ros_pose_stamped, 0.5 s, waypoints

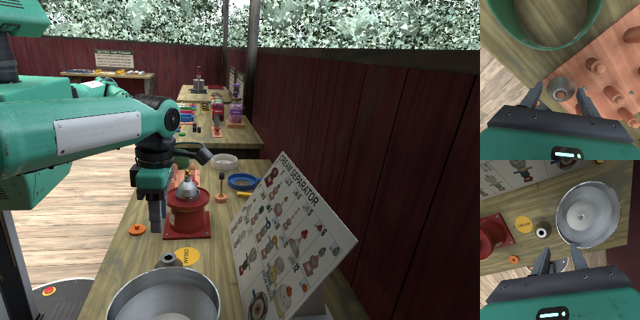R 456 -293 211, 0 -1 -100, -7 -100 1, 41. L 351 400 27, 0 0 -100, 66 -75 0, 70. Base. Camera 532 -791 537, 15 92 -37, 99 -13 6
right_pose: {position: {x: 0.4559, y: -0.2930, z: 0.2106}, orientation: {x: 0.999, y: -0.035, z: 0.002, w: 0.005}}
right_gripper: {position: 0.0410}
left_pose: {position: {x: 0.3509, y: 0.4000, z: 0.0270}, orientation: {x: -0.936, y: -0.351, z: 0.001, w: 0.002}}
left_gripper: {position: 0.0699}
base: {forward: 0.0000, left: 0.0000, turn_left: 0.000}

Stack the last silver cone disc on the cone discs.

right_pose: {position: {x: 0.4558, y: -0.2931, z: 0.2107}, orientation: {x: 0.999, y: -0.035, z: 0.002, w: 0.005}}
left_pose: {position: {x: 0.3517, y: 0.3979, z: 0.0271}, orientation: {x: -0.936, y: -0.351, z: 0.000, w: 0.002}}
base: {forward: 0.0000, left: 0.0000, turn_left: -0.001}
